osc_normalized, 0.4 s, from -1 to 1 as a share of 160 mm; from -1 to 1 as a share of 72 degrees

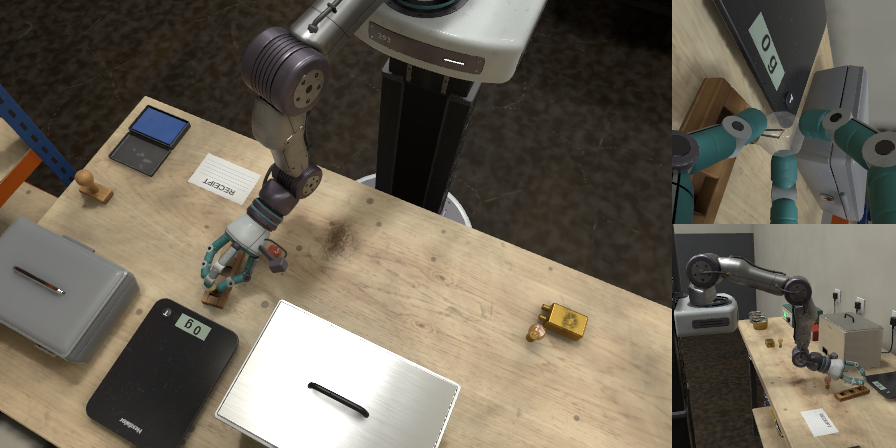R 550 -149 57, 89 -27 -38, 8 -71 70, 21, tips 0 -18 123, 14 8 123, -15 9 123. Camera 731 205 875, -40 -23 -89, -45 89 -3

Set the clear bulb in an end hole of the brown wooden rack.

[0.010, 0.007, -0.060, 0.000, 0.000, 0.000, 0.72, 0.000, 0.000, 0.000, 0.000, 0.000, 0.000, 0.000, 0.000, 0.000]
